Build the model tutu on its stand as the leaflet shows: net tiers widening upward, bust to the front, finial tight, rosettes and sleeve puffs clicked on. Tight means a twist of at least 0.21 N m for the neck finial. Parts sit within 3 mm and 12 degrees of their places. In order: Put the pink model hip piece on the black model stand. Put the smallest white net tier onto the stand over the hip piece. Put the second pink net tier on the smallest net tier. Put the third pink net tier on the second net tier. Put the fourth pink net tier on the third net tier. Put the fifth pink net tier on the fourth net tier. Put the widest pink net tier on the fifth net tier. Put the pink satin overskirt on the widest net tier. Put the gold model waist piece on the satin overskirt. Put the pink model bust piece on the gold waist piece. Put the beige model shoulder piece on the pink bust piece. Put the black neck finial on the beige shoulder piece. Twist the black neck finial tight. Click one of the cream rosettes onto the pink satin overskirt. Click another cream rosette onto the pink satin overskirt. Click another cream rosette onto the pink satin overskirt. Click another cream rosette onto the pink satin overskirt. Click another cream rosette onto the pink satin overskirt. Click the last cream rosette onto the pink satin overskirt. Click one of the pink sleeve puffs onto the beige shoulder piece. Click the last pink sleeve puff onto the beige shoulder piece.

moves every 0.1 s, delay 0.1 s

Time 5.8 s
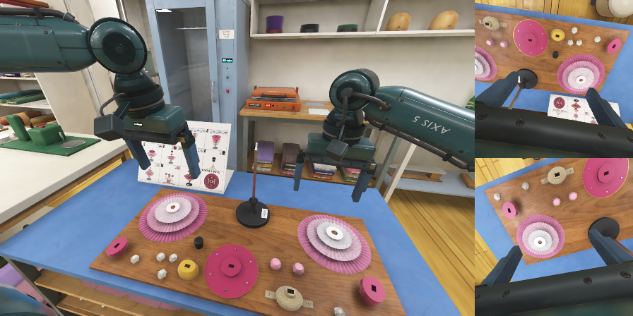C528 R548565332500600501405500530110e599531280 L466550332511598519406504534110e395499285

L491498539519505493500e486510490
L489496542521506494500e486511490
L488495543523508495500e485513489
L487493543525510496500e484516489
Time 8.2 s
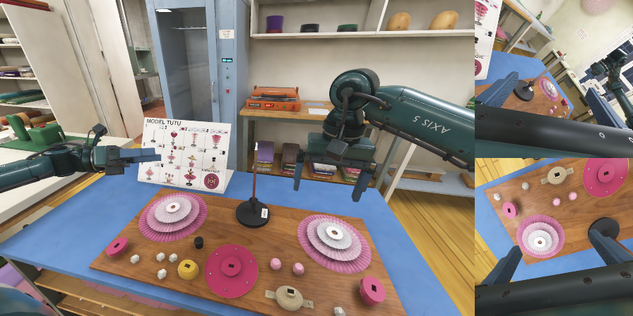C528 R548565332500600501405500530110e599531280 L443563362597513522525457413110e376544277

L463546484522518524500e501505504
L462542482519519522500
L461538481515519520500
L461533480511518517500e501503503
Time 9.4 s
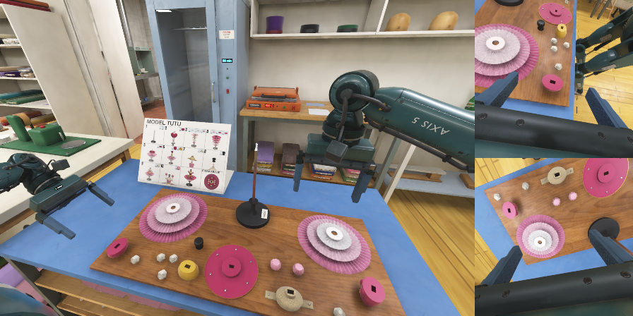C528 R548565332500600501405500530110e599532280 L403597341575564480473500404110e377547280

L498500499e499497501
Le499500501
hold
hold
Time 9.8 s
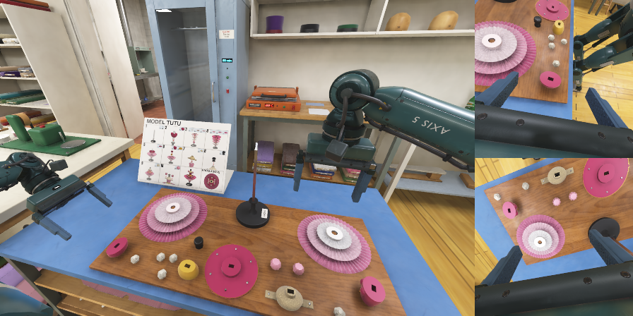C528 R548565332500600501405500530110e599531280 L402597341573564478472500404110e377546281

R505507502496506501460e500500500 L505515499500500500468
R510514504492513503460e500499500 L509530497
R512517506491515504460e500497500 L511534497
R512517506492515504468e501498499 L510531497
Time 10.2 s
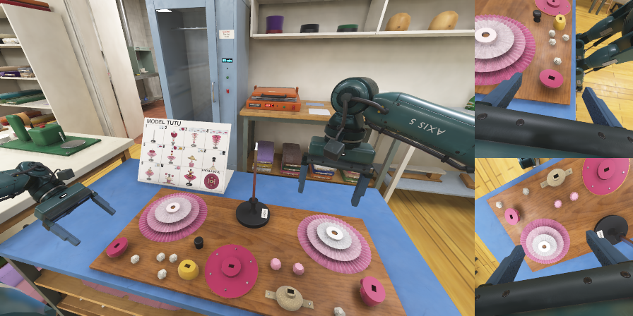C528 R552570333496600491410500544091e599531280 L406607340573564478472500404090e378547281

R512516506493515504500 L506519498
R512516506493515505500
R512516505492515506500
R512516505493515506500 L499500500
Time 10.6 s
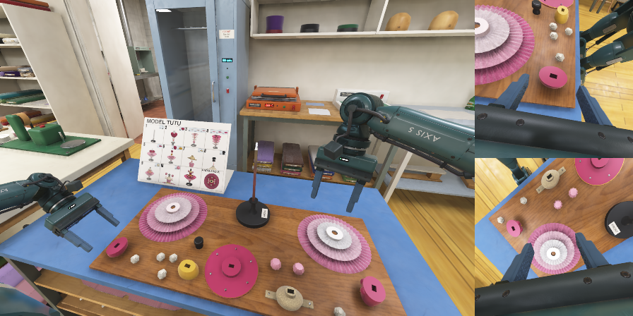C528 R557577336485597482423500564068e599535280 L407612339574564478472500404078e378548282

R511516506494515506500
R512517506494515507500
R512517506494515507500
R512516506494515507500
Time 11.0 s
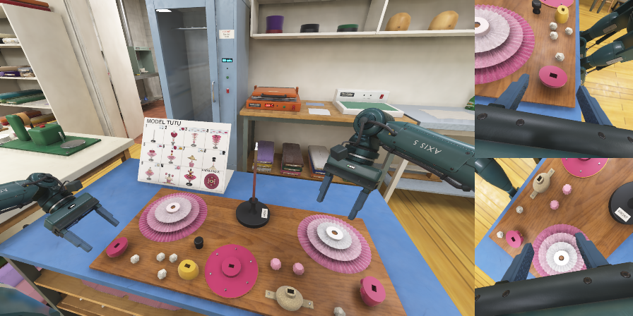C528 R562584339470593477440500580068e601541279 L407612339573564478472500404078e378548282

R511516506495515508500
R511517506496515508500
R512517506496515508500
R512516506497515509500
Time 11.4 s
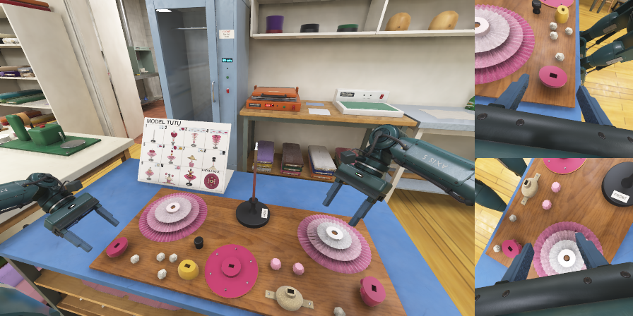C528 R568592341454586479460500592068e602547278 L407612339573564478472500404078e378548282

R511516506497515509500
R511516507497515509500
R511516507498515509500
R512516506499515509500
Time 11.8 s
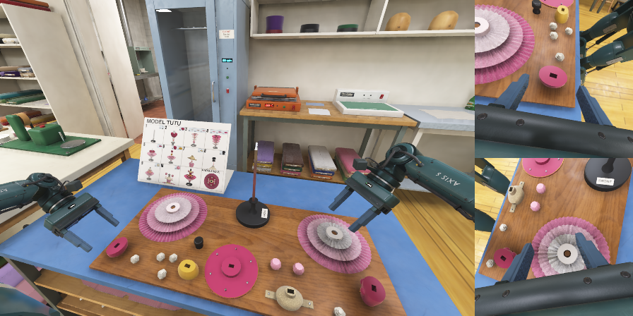C528 R572599344438578488482500598068e605553276 L407612339573564478472500404078e378548282

R512516506499515509500
R512516507500515509500
R512516507501515509500
R511515506501514509500
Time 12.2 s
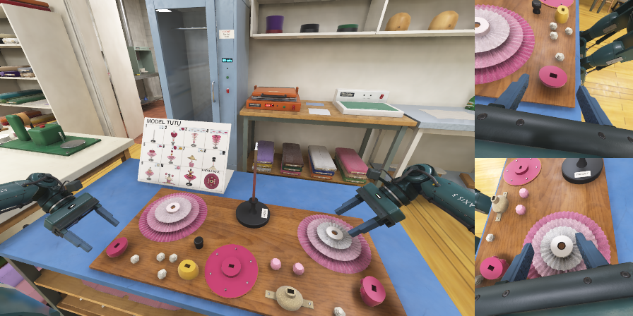C528 R578606347427568504505500600068e608560271 L407612339573564478472500404078e378548282

R506509504500509505500
R502503502
R500500500500500500500
hold
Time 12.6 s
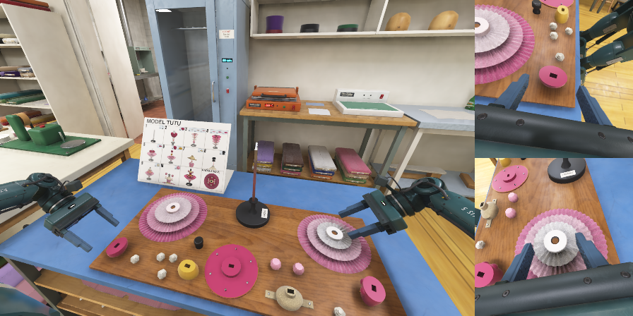C528 R580608349424565510513500599068e609563270 L407612339573564478472500404078e378548282

hold
hold
R499500500
hold
hold
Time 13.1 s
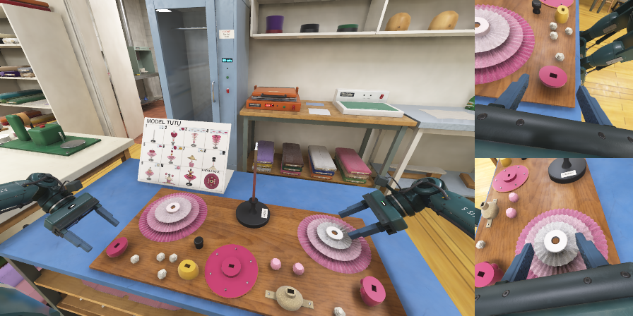C528 R579608348424564510513500599068e609563270 L407612339573564478472500404078e378548282

hold
L509507498500503500500
L517513495500505500500
R500501500 L520516495500506500500
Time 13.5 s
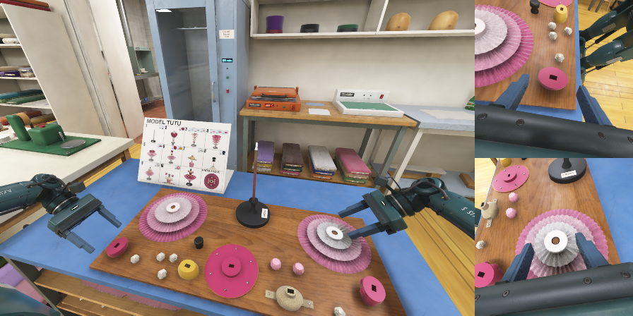C528 R579608348424565510513500599068e609563270 L411615338573564476468500405078e379549283

L519515495500506500500e504502508
L512513497500504500500
L504510499
L501507499
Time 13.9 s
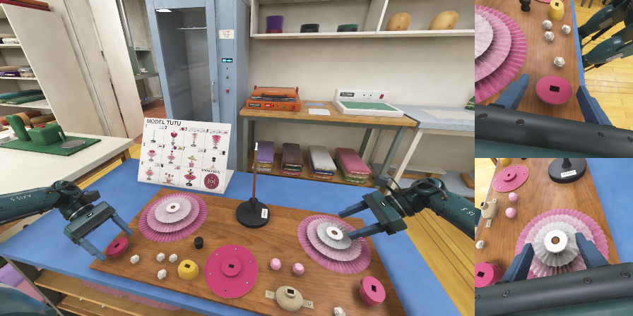C528 R579609348424565510513500599068e609563270 L416620337571564471463500407078e380550286

hold
hold
L500499500500500500460
L499499500500500500460
L499500500500500500460
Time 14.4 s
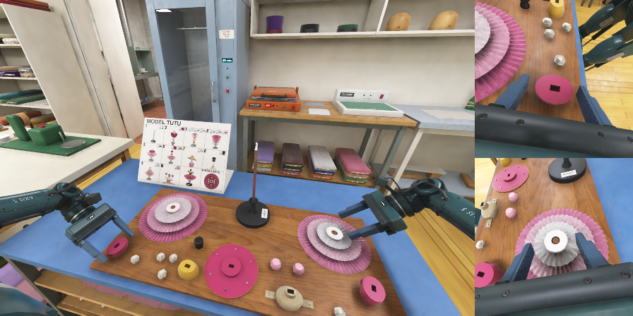C528 R579609348424565509513500599068e609563270 L417621337571564471463500407071e380551286

L500500500500500500460
L500500500500500500460
L500500500500500500490
L500497500500500500490
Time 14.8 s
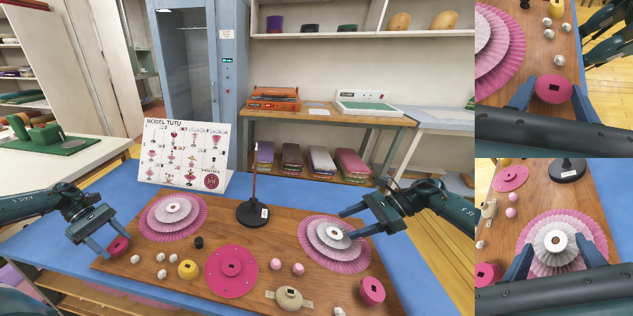C528 R579609348424565509513500599068e609563270 L416621337571564471463500407057e380551286

L503484501500500500490
L507469504
L518464510500499499500
L529467515500497499500
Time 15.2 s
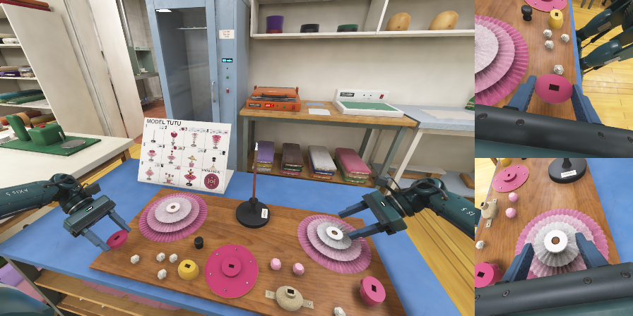C528 R579609348424565510513500599068e609563270 L420610339571564472463500407057e379548284

R500500500 L535469518500497500500
L537470519500497500500
L537470520500497499500
L536470520500498499500
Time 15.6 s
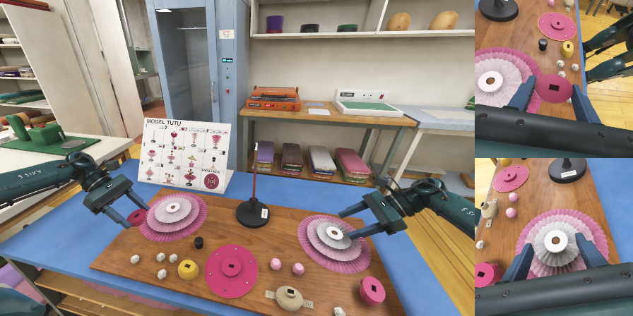C528 R579609348424565510513500599068e609563270 L436596347572564475467500405057e381548288

L536470519500498499500
L537470519500497500500
L537470519500497500500
L537470519500497499500e516494521
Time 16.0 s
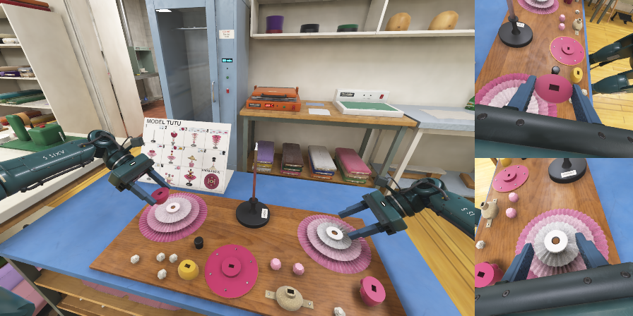C528 R579609348424565510513500599068e609563270 L452583356573564477471500404057e387547297

L535471519500497499500
L535471519500497500500
L536471519500497500500
L537470519501497499500
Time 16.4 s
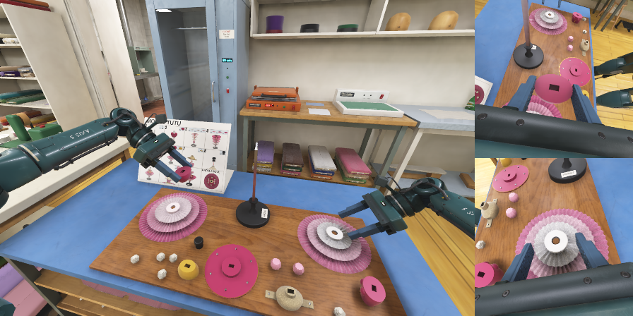C528 R579608348424565510513500599068e609563270 L468570364574564480475499403057e396544307

L537470519501497499500
L536471519500497500500
L535471518500497500500
L536471518500497500500
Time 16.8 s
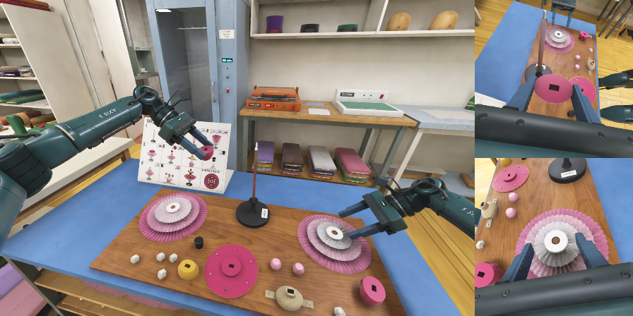C528 R579608348424565510513500599068e609563269 L482558371575564483478500402057e406541314

L536471519
L534472518500498499500
L521483510
L506495503
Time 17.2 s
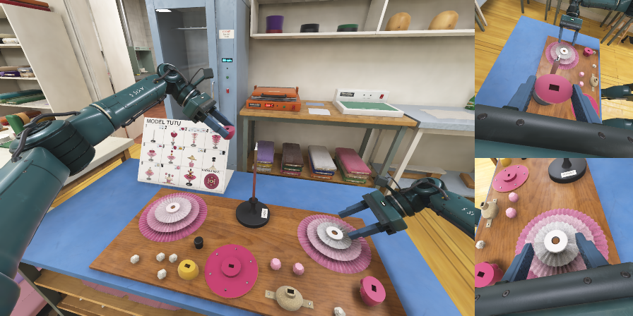C528 R579609348424565510513500599068e609563269 L497545379575564486481500402057e424533322

hold
hold
hold
hold
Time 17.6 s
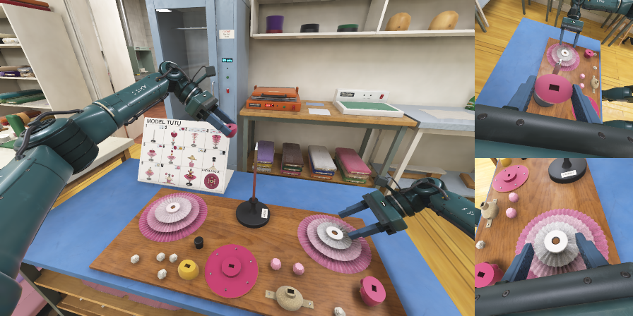C528 R579608348424565510513500599068e609563269 L497545379576564486482500402057e424533322

R494507500 L518501495
R488514501 L536501489e509497502
R487517501 L544501486
R488515501 L539501487500501500500
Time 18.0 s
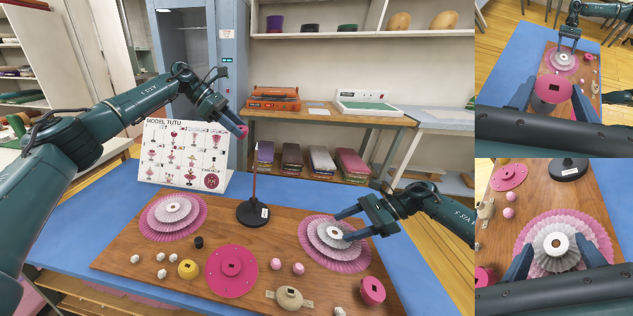C528 R575613349424565509513500599068e607565270 L510545375575564486482500402057e428532323

R491513501 L526502492
R496510501500500500460 L511504498
R499506500500500500460 L502509500
R500504499500500500460 L500513500
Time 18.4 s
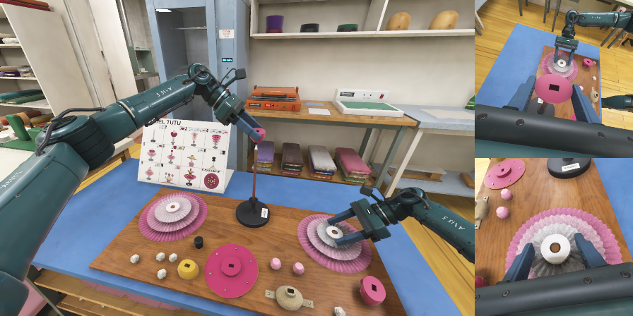C528 R573617349424564510512500599057e606567271 L517548373575564485481500402057e431533324

R501504499500500500460 L500517500
R501504499499500499460 L500520500
R501504499499500499490 L500529500
R501501499500500500490 L500537500
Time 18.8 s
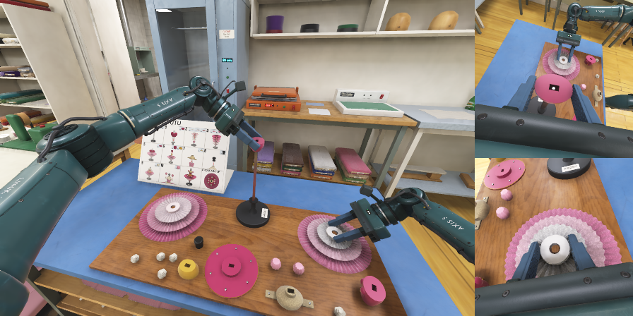C528 R573617349424564510513500599046e606567271 L517555373576564485481500402057e430536324

R500487499500500500490 L500541500500500501500
R497470501499501499500 L500541500
R489459506500504499500 L500541499
R481459509500507500500 L500541500
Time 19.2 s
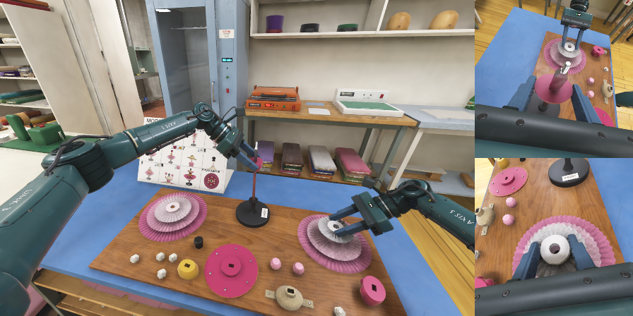C528 R571606350425565512515500599046e610563269 L517575373575564485481500402057e428546324

R477460511500509501500 L500542500
R475461513500510501500 L500541500e501514498
R473461513500510500500 L500541500e503516498
R473460513500509500500 L500539499e503518497
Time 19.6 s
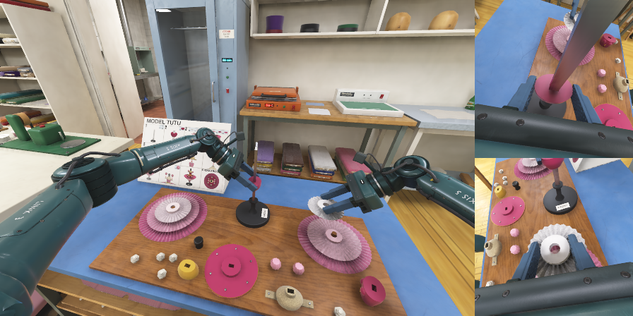C528 R559588355427565523530500595046e612556269 L517594373575564485481500402057e428555323

R474461513500509500500 L500529499
R474461513500510500500 L500516499
R474461513501510500500 L500510499
R474461513501510500500 L500507499
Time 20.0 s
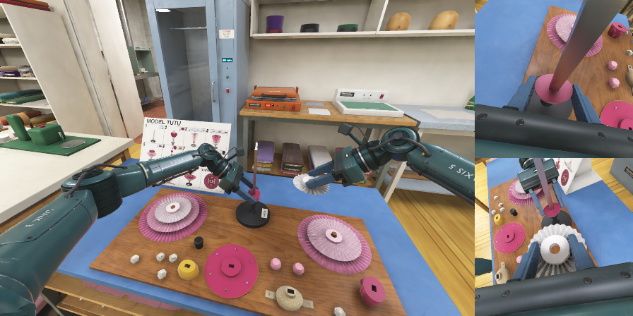C528 R548571361431565533543500590046e610547272 L517603373576564486481500402057e429559322

R473461513500510500500
R474462514500510500500
R474461514500510500500
R476465512500509500500
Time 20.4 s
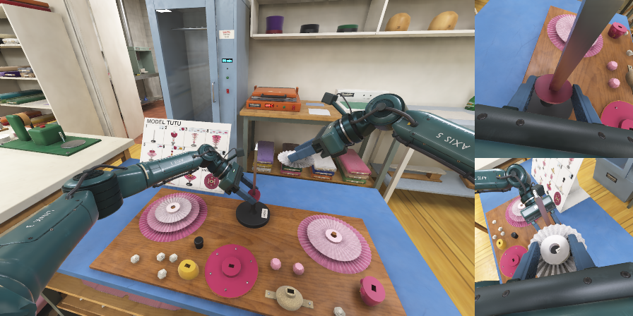C528 R536554366437565543557500582046e603536278 L517603374576563486481501402057e430559323

R485478508
R496493504500502501500
hold
hold
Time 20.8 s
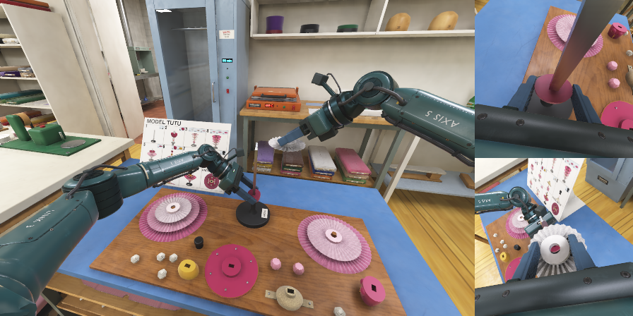C528 R532548368439564546561500579046e600533279 L517603374576563486481501402057e429559323

R500501500
hold
L499507499500500501514
hold
L501500501
